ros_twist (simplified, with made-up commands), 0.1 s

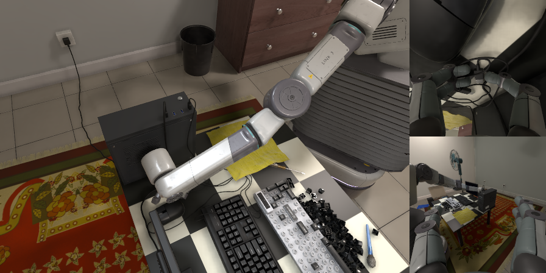R 651 -38 489, -28 96 -7, 96 28 3, 126, tips 0 -75 146, 12 74 147, -12 74 147. L 447 781 2, 2 -22 -98, 100 10 0, 22, tips 0 20 129, 12 -20 130, -12 -18 130. Camera 170 1085 839, 29 -53 -80, -84 -54 5

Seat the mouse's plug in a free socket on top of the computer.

right_twist: {linear: {x: 0.000, y: 0.000, z: 0.000}, angular: {x: 0.00, y: 0.00, z: 0.00}}
right_gripper: {position: 0.126}
right_thumb: {thumb_x: 0.000, thumb_y: 0.000, thumb_z: 0.000}
right_index: {index_x: 0.000, index_y: 0.000, index_z: 0.000}
right_middle: {middle_x: 0.000, middle_y: 0.000, middle_z: 0.000}
left_twist: {linear: {x: 0.006, y: -0.005, z: -0.019}, angular: {x: 0.00, y: 0.00, z: 0.00}}
left_gripper: {position: 0.013}
left_thumb: {thumb_x: 0.000, thumb_y: 0.000, thumb_z: 0.000}
left_index: {index_x: 0.000, index_y: 0.013, index_z: -0.001}
left_middle: {middle_x: 0.000, middle_y: 0.000, middle_z: 0.000}
